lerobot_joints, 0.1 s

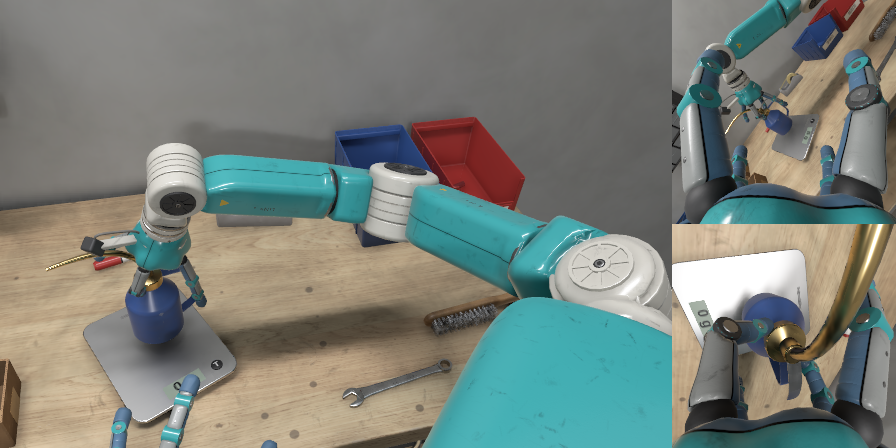R joints 64 38 -45 82 -124 88 -62, 606 -201 155, 37 6 -93, 29 -95 6, 33, tips 0 -22 122, 75 0 122, 0 24 123, -82 0 119. L joints 8 4 -22 137 -127 64 -117, 339 -12 249, 34 -94 -7, -94 -34 -5, 126, tips 0 73 123, 73 0 123, 0 -73 123, -73 0 123. Torso joints 543. Camera 80 185 777, 37 -66 -65, -86 -52 3
{"right_j1.pos": 63.6, "right_j2.pos": 38.2, "right_j3.pos": -44.8, "right_j4.pos": 82.2, "right_j5.pos": -123.9, "right_j6.pos": 87.6, "right_j7.pos": -61.7, "right_grip.pos": 26, "right_thumb_x.pos": 0.0, "right_thumb_y.pos": -22.5, "right_thumb_z.pos": 122.4, "right_index_x.pos": 75.2, "right_index_y.pos": 0.0, "right_index_z.pos": 122.0, "right_middle_x.pos": 0.0, "right_middle_y.pos": 23.7, "right_middle_z.pos": 122.8, "right_ring_x.pos": -82.1, "right_ring_y.pos": 0.0, "right_ring_z.pos": 119.3, "left_j1.pos": 8.5, "left_j2.pos": 4.4, "left_j3.pos": -22.4, "left_j4.pos": 137.0, "left_j5.pos": -127.2, "left_j6.pos": 63.9, "left_j7.pos": -116.7, "left_grip.pos": 100, "left_thumb_x.pos": 0.0, "left_thumb_y.pos": 72.7, "left_thumb_z.pos": 123.1, "left_index_x.pos": 72.8, "left_index_y.pos": 0.0, "left_index_z.pos": 123.1, "left_middle_x.pos": 0.0, "left_middle_y.pos": -72.8, "left_middle_z.pos": 123.1, "left_ring_x.pos": -72.8, "left_ring_y.pos": 0.0, "left_ring_z.pos": 123.1, "t1.pos": 543.3}

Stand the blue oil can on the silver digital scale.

{"right_j1.pos": 63.3, "right_j2.pos": 36.2, "right_j3.pos": -46.1, "right_j4.pos": 79.7, "right_j5.pos": -125.4, "right_j6.pos": 85.2, "right_j7.pos": -61.8, "right_grip.pos": 14, "right_thumb_x.pos": 0.0, "right_thumb_y.pos": 3.2, "right_thumb_z.pos": 107.6, "right_index_x.pos": 74.9, "right_index_y.pos": 0.0, "right_index_z.pos": 122.2, "right_middle_x.pos": 0.0, "right_middle_y.pos": -12.1, "right_middle_z.pos": 99.1, "right_ring_x.pos": -82.1, "right_ring_y.pos": 0.0, "right_ring_z.pos": 119.3, "left_j1.pos": 8.5, "left_j2.pos": 4.4, "left_j3.pos": -22.4, "left_j4.pos": 137.0, "left_j5.pos": -127.2, "left_j6.pos": 63.9, "left_j7.pos": -116.7, "left_grip.pos": 100, "left_thumb_x.pos": 0.0, "left_thumb_y.pos": 72.7, "left_thumb_z.pos": 123.1, "left_index_x.pos": 72.8, "left_index_y.pos": 0.0, "left_index_z.pos": 123.1, "left_middle_x.pos": 0.0, "left_middle_y.pos": -72.8, "left_middle_z.pos": 123.1, "left_ring_x.pos": -72.8, "left_ring_y.pos": 0.0, "left_ring_z.pos": 123.1, "t1.pos": 543.3}
